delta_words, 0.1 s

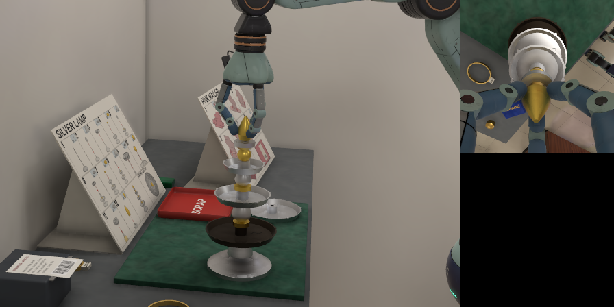R 41 298 1246, -1 100 0, 100 1 -5, 23, tips 0 -20 146, 17 10 147, -17 9 146. Base. Camera 601, 1 27 96, 100 -4 0

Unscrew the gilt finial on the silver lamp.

R right 0 cw 1 open 5t500497500i503502500m497502500 B500500500
